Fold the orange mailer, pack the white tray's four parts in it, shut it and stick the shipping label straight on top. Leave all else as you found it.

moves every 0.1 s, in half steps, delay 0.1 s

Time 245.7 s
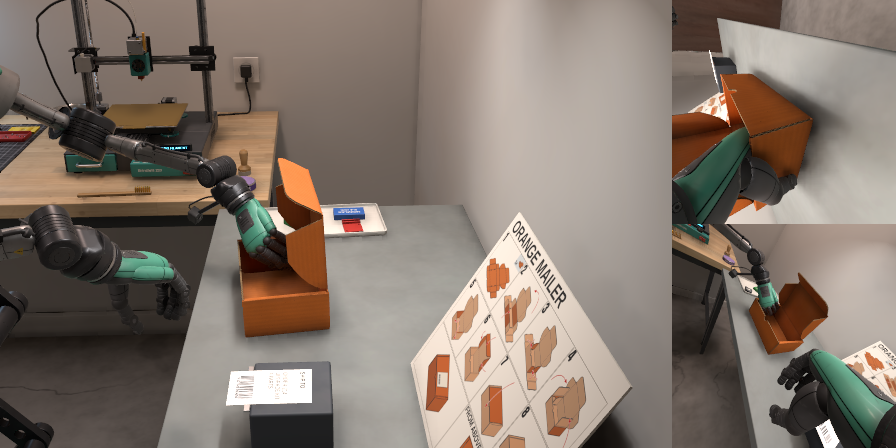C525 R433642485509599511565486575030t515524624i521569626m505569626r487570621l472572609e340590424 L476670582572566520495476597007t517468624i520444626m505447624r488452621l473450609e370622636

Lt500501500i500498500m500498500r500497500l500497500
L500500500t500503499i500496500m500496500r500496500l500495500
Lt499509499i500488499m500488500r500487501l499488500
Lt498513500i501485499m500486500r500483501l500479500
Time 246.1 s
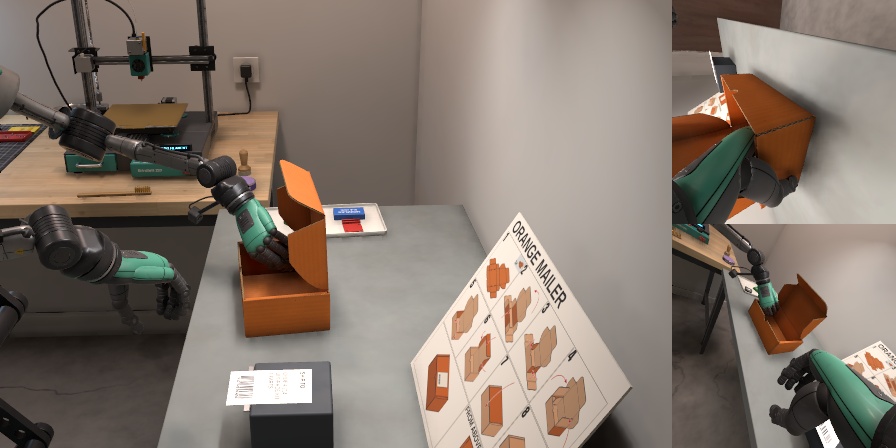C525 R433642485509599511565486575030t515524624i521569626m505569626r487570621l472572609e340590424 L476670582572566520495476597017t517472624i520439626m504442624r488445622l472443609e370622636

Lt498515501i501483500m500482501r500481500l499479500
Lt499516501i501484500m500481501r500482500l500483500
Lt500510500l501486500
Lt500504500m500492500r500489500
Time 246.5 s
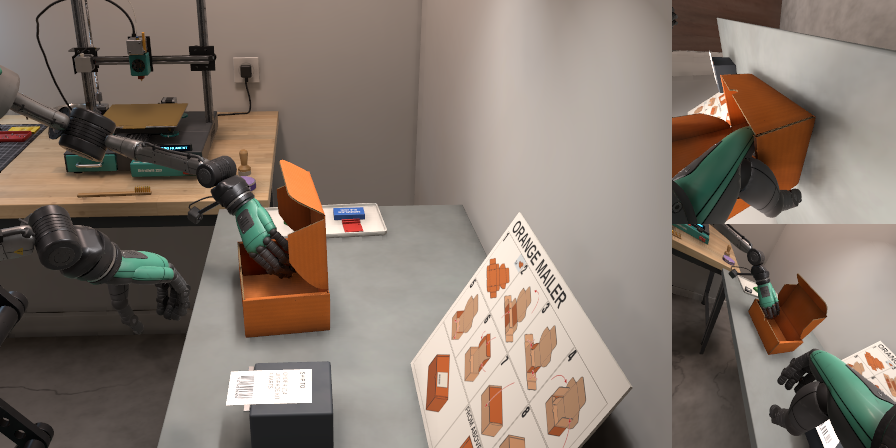C525 R433642485509599511565486575030t515524624i521569626m505569626r487570621l472572609e340590424 L476670582572566520495476597056t515490625i521418625m504419625r487422622l472418610e370622635

Li500498500
Li500498500
hold
Li501498500
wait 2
L497498500
L494496501
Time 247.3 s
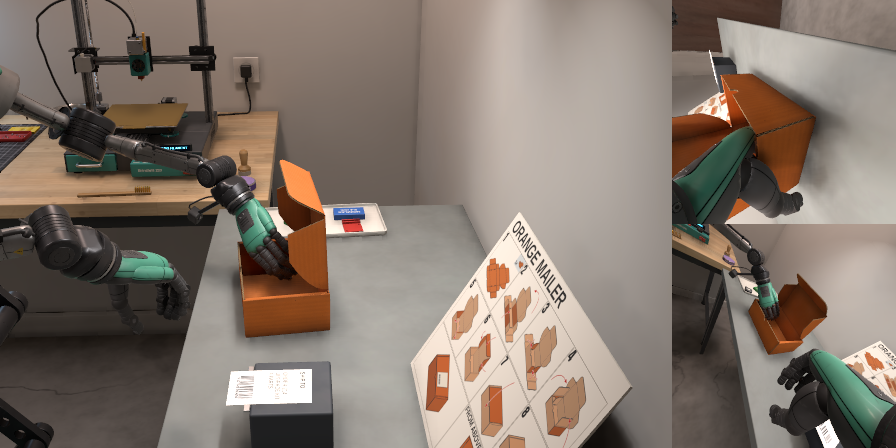C525 R433642485509599511565486575030t515524624i521569626m505569626r487570621l472572609e340590424 L476670582572566520494476597059t515490625i521416625m504416625r487416622l473414610e370622636

L478486503496502499500
L452474505488504498500
L434452506487504497500i500501500
L428428504488504498500
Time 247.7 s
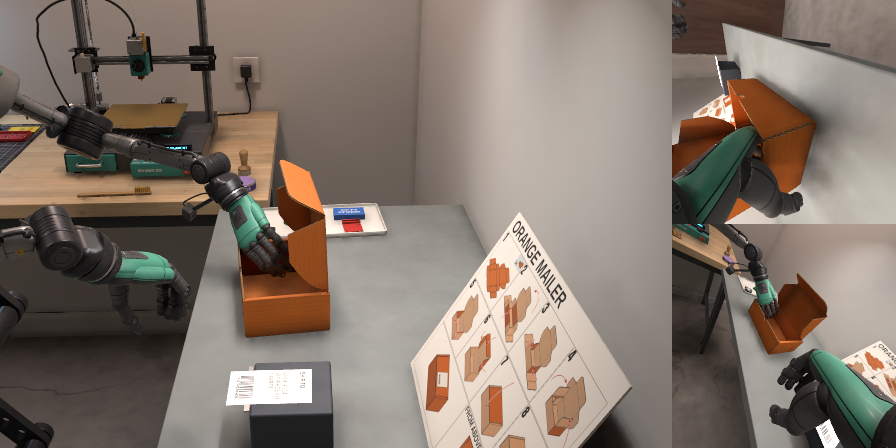C525 R434643485509599511565486575030t515524624i521569626m505569626r487570621l472572609e340590424 L471668582573566517496479598059t515490625i521415625m504416625r487416622l473414610e366623640

L424408499
L423400494
L422412492492486507500
L421436490480466515500
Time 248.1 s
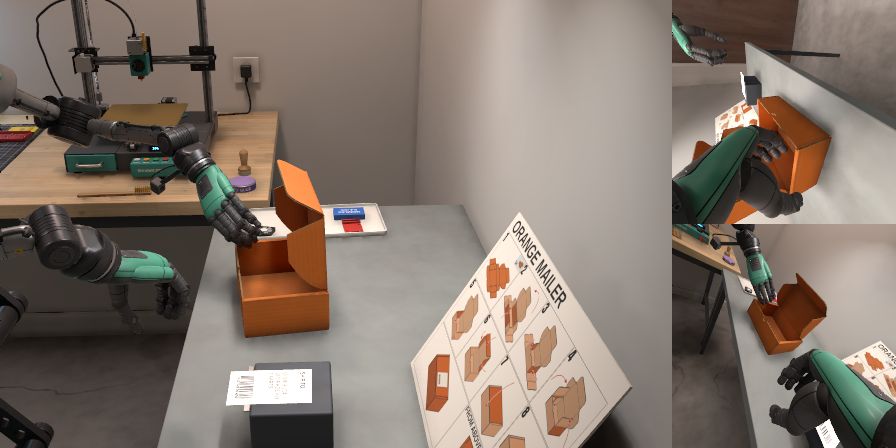C525 R433642485509599511565486575030t515524624i521569626m505569626r487570621l472572609e340590424 L456651582574566512498485599059t515490625i521416625m504416625r487416622l473414610e358620652

L428462491470450522500
L439482493466442524500
L449494493464440525500
L452498493464440525500
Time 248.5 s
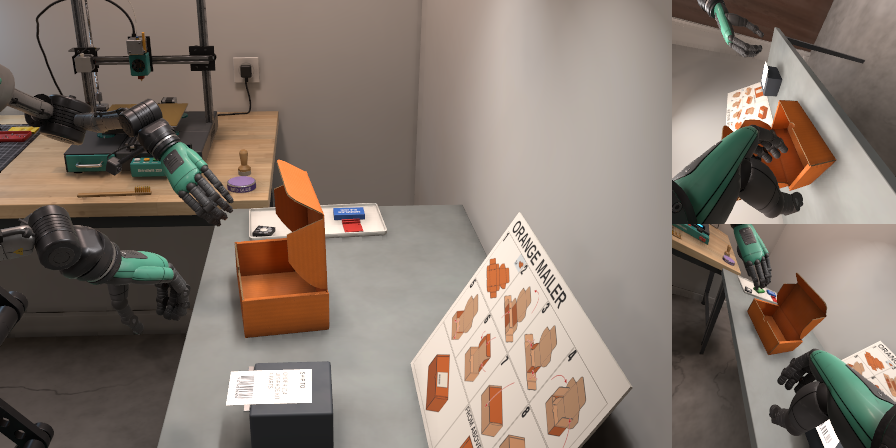C525 R433642485509599511565486575030t515524624i521569626m505569626r487570621l472572609e340590424 L439642580557580519465503593059t515490625i521416625m504416625r487416622l473414610e351623655

L453498495464440525500
L453498495464440525500
L451500497466440527500
L450500496466440527500
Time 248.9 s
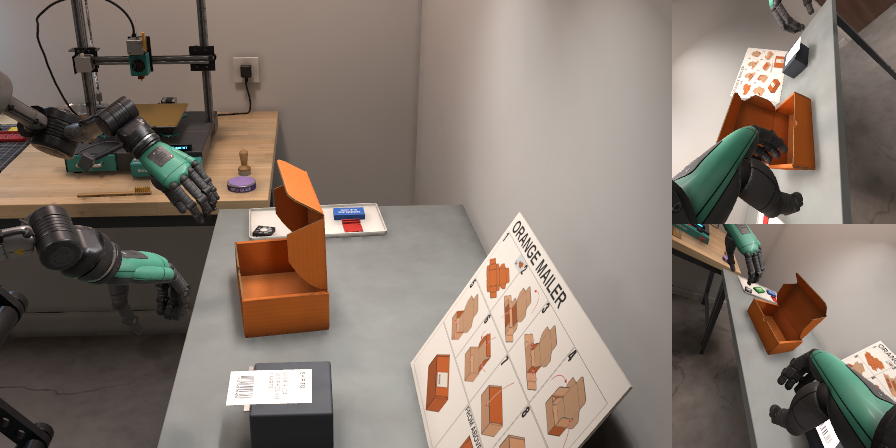C525 R433642485509599511565486575030t515524624i521569626m505569626r487570621l472572609e340590424 L429643579533593516428514568059t515490625i521416625m504416625r487416622l473414610e347629651

L451500497464442525500
L451500497464442525500
L464502500474458520500
L483500499490480510500
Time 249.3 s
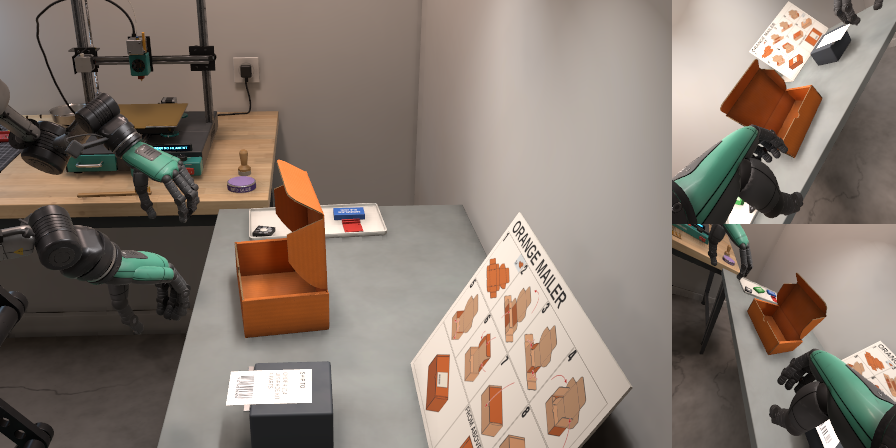C525 R433642485509599511565486575030t515524624i521569626m505569626r487570621l472572609e340590424 L418643578512599500406511531059t515490625i521416625m504416625r487416622l473414610e342636646

hold
L501500498500500500500
hold
hold
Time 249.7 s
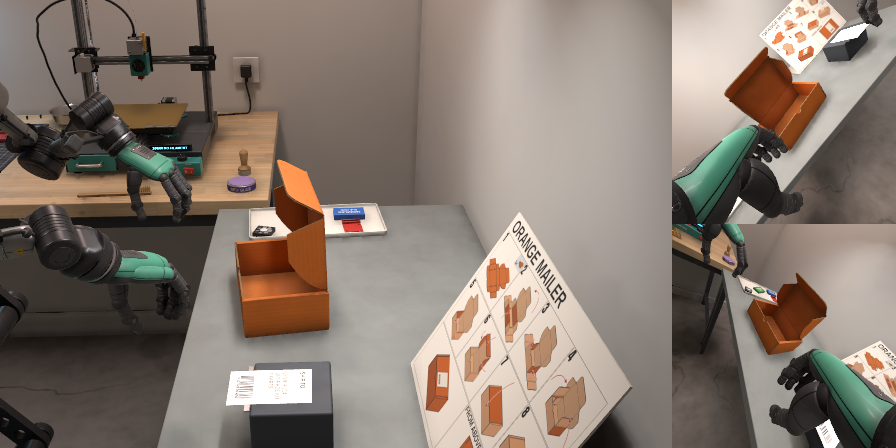C525 R433642485509599511565486575030t515524624i521569626m505569626r487570621l472572609e340590424 L417643578510600498404510526059t515490625i521416625m504416625r487416622l473414610e342636645

hold
B503501500
B510502501
L502500501 B519504503
B527506504
